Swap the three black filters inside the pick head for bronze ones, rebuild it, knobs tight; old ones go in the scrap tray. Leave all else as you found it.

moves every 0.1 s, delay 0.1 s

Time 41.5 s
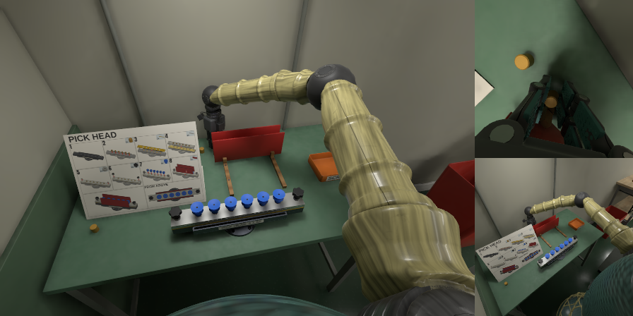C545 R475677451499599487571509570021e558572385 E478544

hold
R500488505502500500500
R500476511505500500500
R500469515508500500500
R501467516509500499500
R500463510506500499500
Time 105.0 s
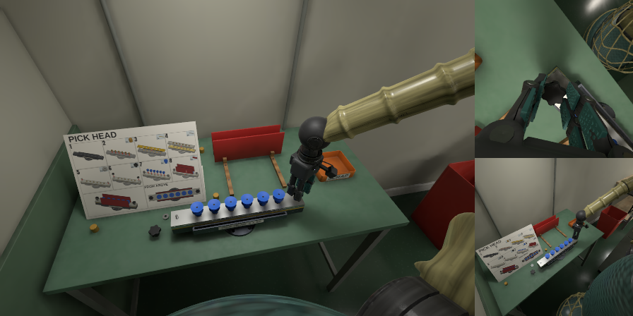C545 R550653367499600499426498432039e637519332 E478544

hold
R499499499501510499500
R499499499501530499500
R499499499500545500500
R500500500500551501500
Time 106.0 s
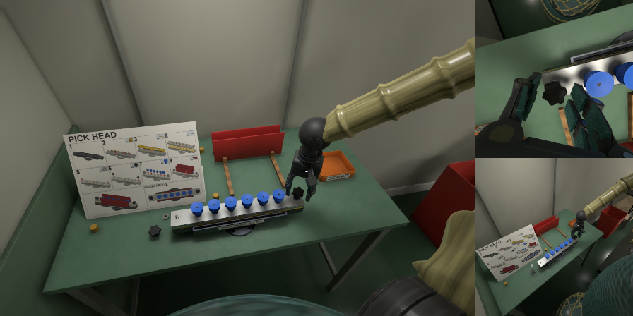C545 R550653367500600499415500552051e630512333 E478544

R499499500500550500500
R499499500500551500500
R500500499500551500500
R500500499501550500500
R500499500500550500500
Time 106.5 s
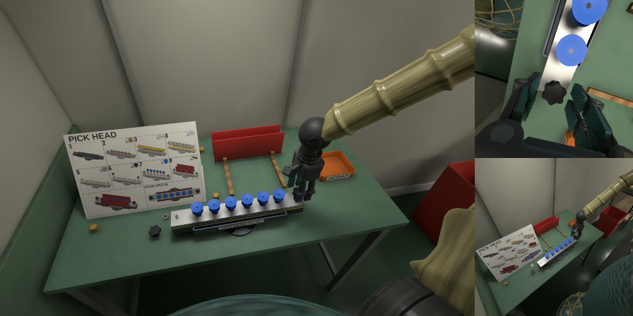C545 R550653367500600499496501600051e623505334 E478544

R499499500500551500500
R499500500500551500500
R500500500500550500500
R499499499500551500500
R499499499500552500500
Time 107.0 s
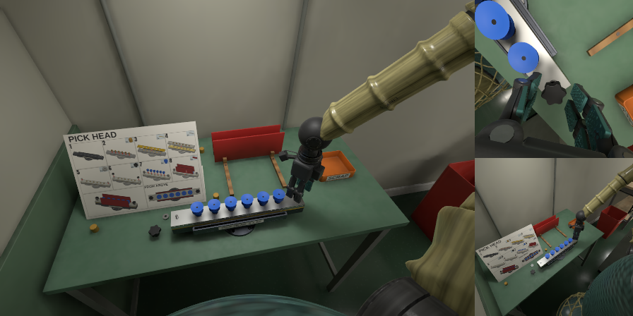C545 R550653367500600499580501559051e613497335 E478544

R500499500500552500500
R500499500500553499500
R500500499500555499500
R499500499500556500500e456479504
R499499500500555500500
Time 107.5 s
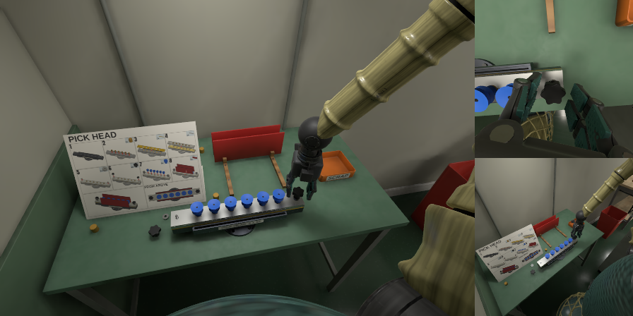C545 R550653367500600499592500461051e594487337 E478544

R500499500500555500500
R500500499500555500500
R500500500500541499500
R500499500500522499460
R499499500500509500460
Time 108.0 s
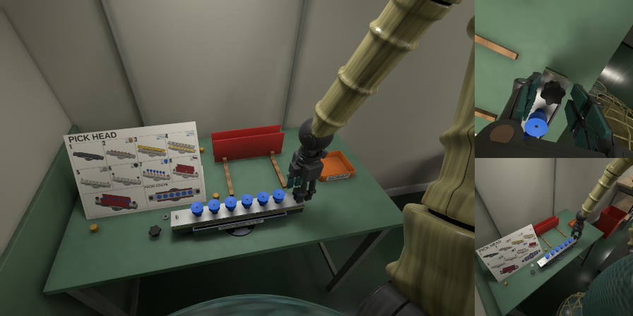C545 R551653367500600499525499403051e575481338 E478544

R500500500500502500460
R500500499500499500490
R500500499500499500490
R500500499500499500490
hold
R500500499500500500500
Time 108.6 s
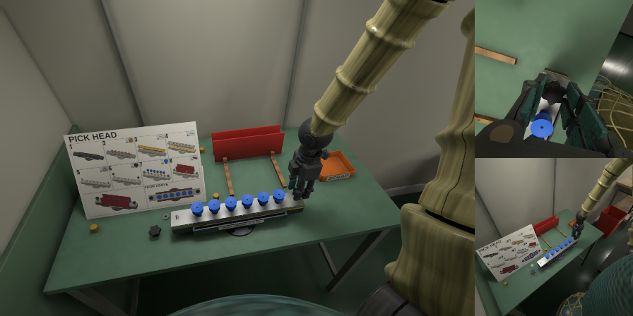C545 R550653367500600499521499402034e575481338 E478544

hold
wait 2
R500500499500476500500
R500500499500452500500
R501500499500444500500
R501500499500444500500
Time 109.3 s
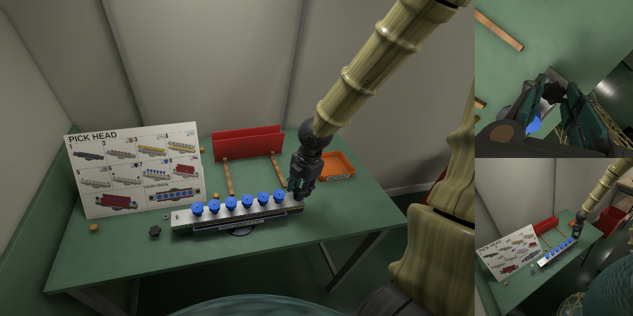C545 R550653367500600499571499429034e587484337 E478544

R500500499499444500500
R500500499499444500500e547523497
R500500499499444500500
R500500500499445500500
R500500500499446500500
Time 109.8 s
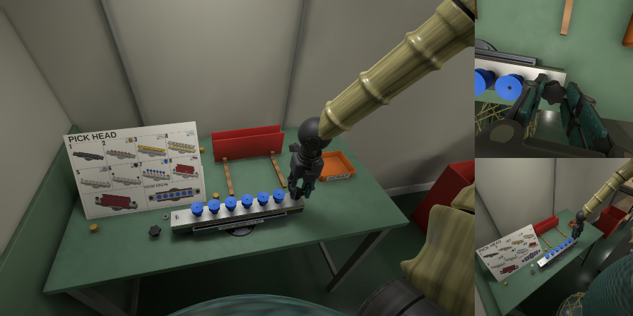C545 R550653367500600500596500527034e610495335 E478544

R500500500499447500500
R500500500499448500500
R500500499499448500500
R500500499499449500500
R500500499499450500500
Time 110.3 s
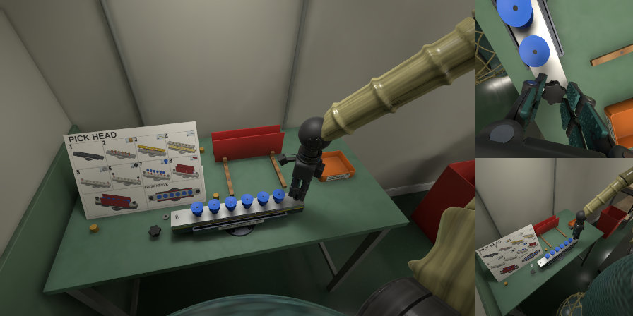C545 R550653367500600500529500596034e623505334 E478544

R500500499499449500500
R500500499499449500500
R500500499500449499500
R500500499500449499500
R500500499499450499500
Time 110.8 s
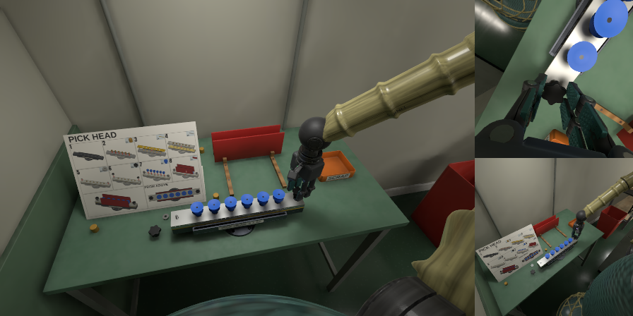C545 R550653367499600500436500577034e631512332 E478544

R500500499499450499500
R500500499500449499500
R500500499500449499500
R500500499500449499500
R500500499500449499500
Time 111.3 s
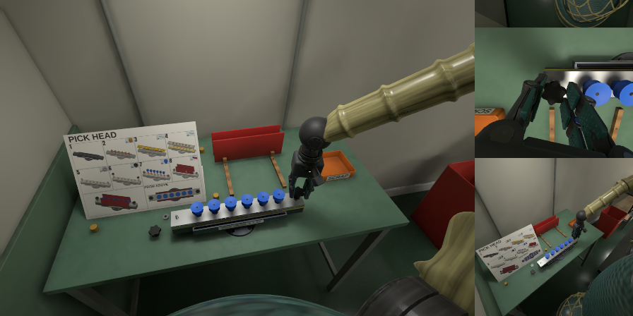C545 R550653367499600499400499490034e635517332 E478544

R500500499500450499500
R500500499500458499500e505508501
R500500499500474499500
R500500499500488499516
R500501499500496499500
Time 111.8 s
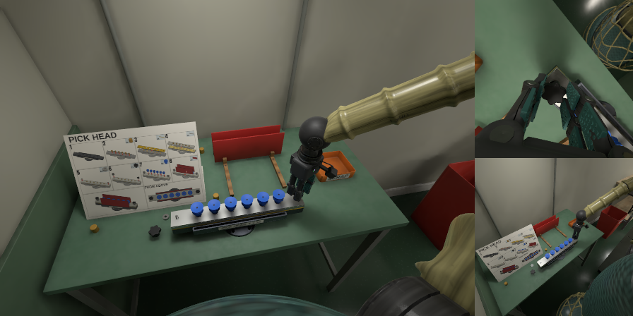C545 R550653367499600499426498433034e638520331 E478544

hold
hold
R500499500500510500500
R499499500500530500500
R499499500500545500500
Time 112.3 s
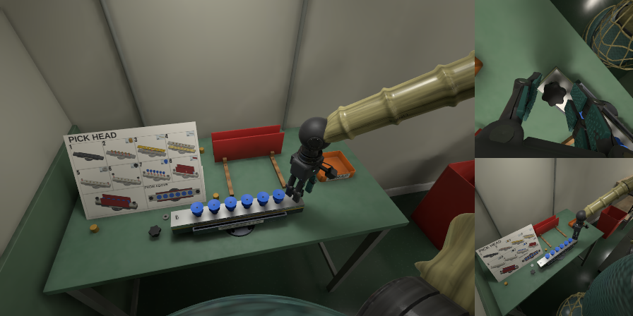C545 R550653367499600499414499450050e637519332 E478544

R499500500500550500500
R500499500500551500500
R500499499500551500500
R499500499500551500500
R499500500500551499500
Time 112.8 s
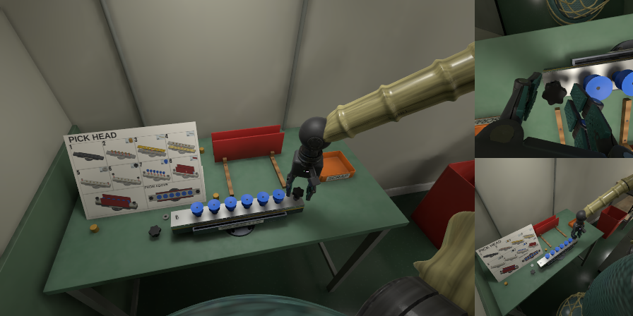C545 R550653367499600499410500544050e632514333 E478544

R499499500500550500500
R500499500500550500500
R500500499500551500500
R500500500500551500500
R499499500500550500500
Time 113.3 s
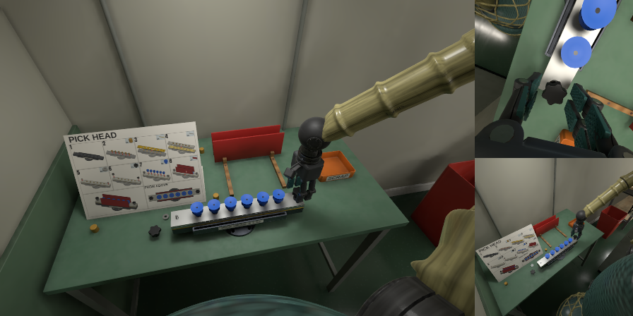C545 R550653367500600499486501599050e627509334 E478544

R499499499501550500500
R500500499500551499500
R500500500500551500500
R499499500500550500500e480484501
R500499500500550500500
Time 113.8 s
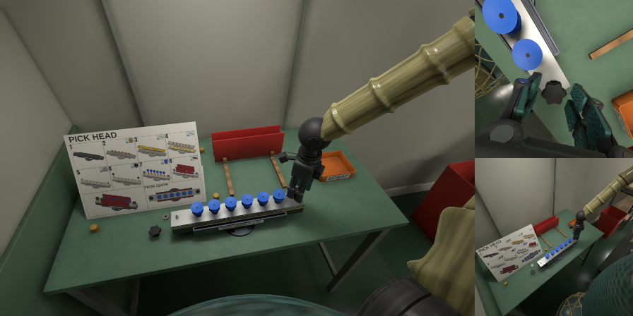C545 R550653367500600499574501567050e617501335 E478544

R499499500501552500500
R499499499501553500500
R500499499500553500500
R500500500500554500500e465480503
R500500500500556500500
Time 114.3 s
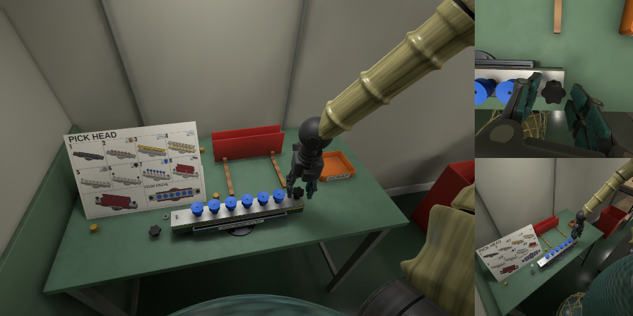C545 R550653367500600499596500471050e601490336 E478544

R498499500500556500500e455480503
R499499499500555500500
R500499499500555500500
R500500500500541500500
R500500500500522500460
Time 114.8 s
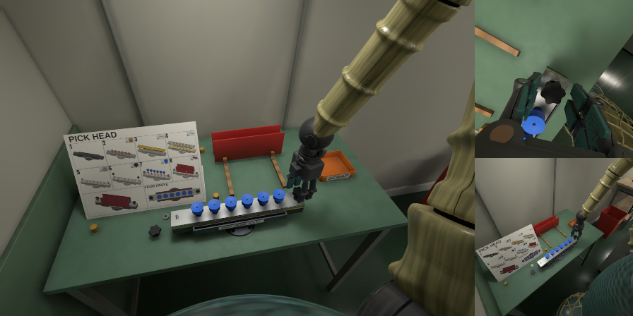C545 R551652367500600499529499404050e579482337 E478544

R500500500500509500460
R500499500500502500460
R500500499500499500490
R500500499500499500490
R500500499500500499490
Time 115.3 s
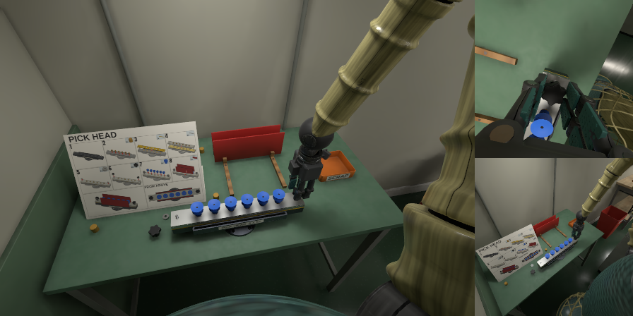C545 R551652367500600499521499402034e577481337 E478544

hold
hold
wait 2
R500500499500475500500
R500500499500451500500
R500500499499443500500e548516498
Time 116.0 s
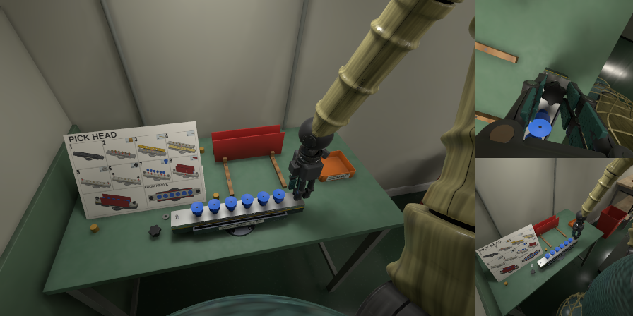C545 R551652367500600500545500411034e585483337 E478544

R500500499499442500500
R500500499500443500500
R500500499499444500500
R500500499499445500500
R500500499499447500500
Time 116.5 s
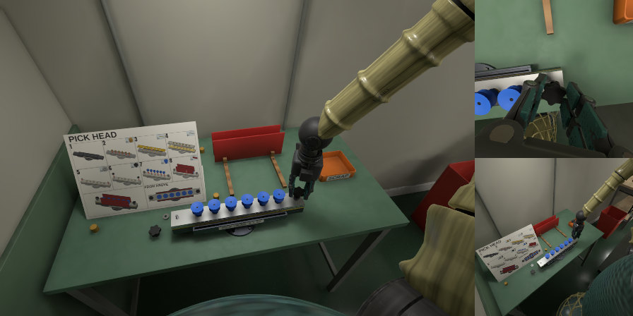C545 R550652367500600499600500498034e609494335 E478544

R500500499499447500500
R500500499500447500500
R500500499500448500500
R500500499499449499500
R500500499500450499500
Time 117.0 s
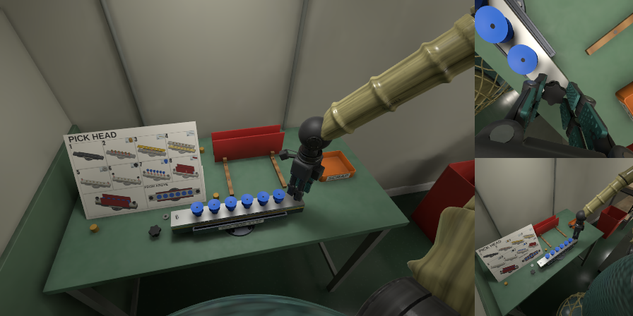C545 R550652367500600499555501584034e622504334 E478544

R500500499500451500500
R501500499500450500500
R501500499500450499500
R500500499500450499500
R500500500500450500500
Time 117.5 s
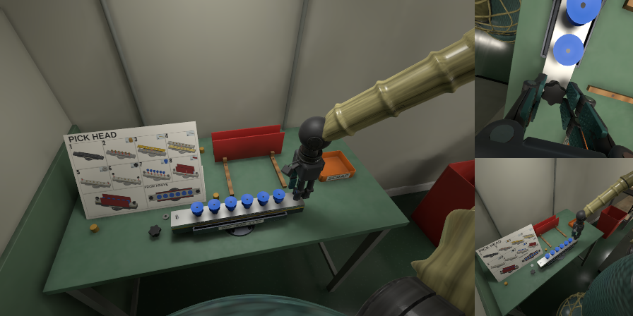C545 R550652367499600499463500593034e630511333 E478544

R500500500500450500500
R500500500500450499500
R500500500500451499500
R500500500500451500500
R500499500500450500500e509510498
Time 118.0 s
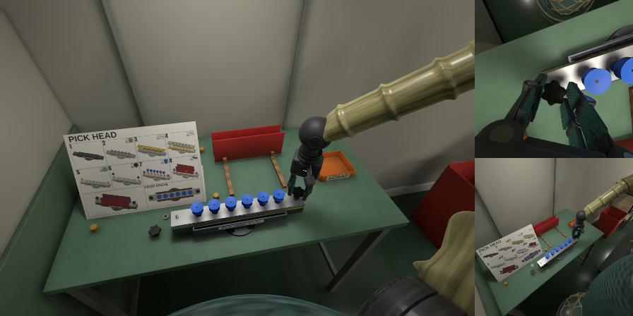C545 R550652367499600499403499523034e634516332 E478544

R500498499500450499500
R500498499500463499500
R500498500500480500500
R500498500500491500500
hold
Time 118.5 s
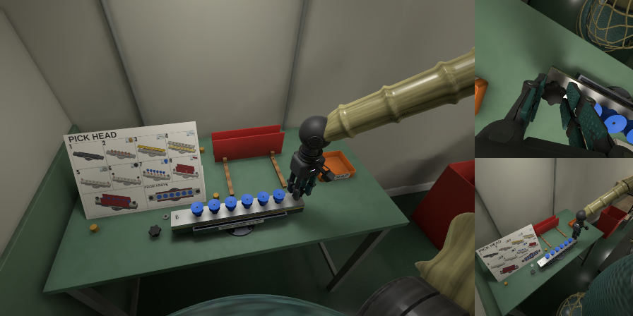C545 R550652367499600499409499458034e637518331 E478544

hold
hold
hold
R502489500500509500500
R505481500500519500500
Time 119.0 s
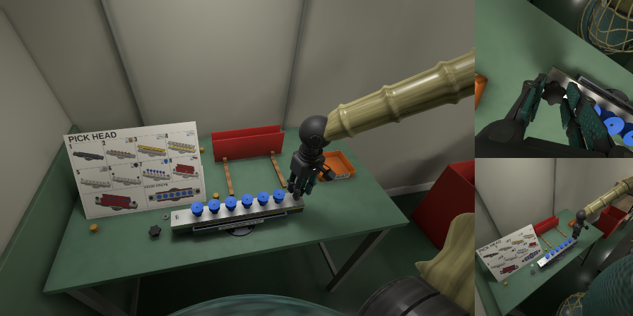C545 R550651367500600499409499459034e637517330 E478544

R508488500500532500500
R511501500500543500500
R514507502500549500500
R515508502500552500500
R515507501500553499500
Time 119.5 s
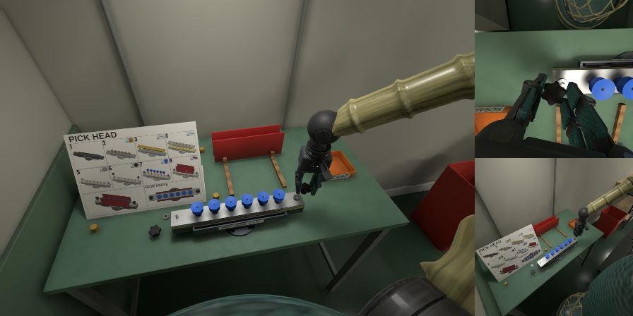C545 R556649368499600499405499532034e638513325 E478544

R514507501500553499500
R514507501500553500500
R515507501500553500500
R515507501500553500500
R514508501500553500500
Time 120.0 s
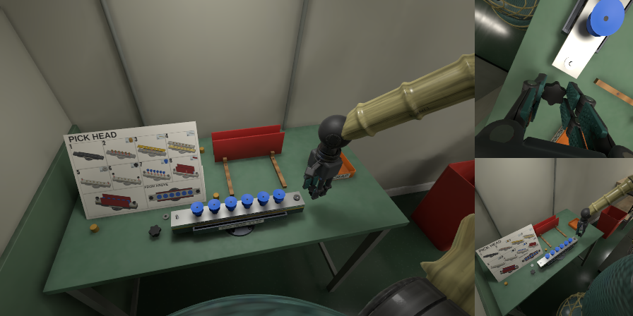C545 R565653369499600499478501598034e634508324 E478544

R512515501500549500500
R511523501500541499500
R507532501500524499500
R502537500
R499532500
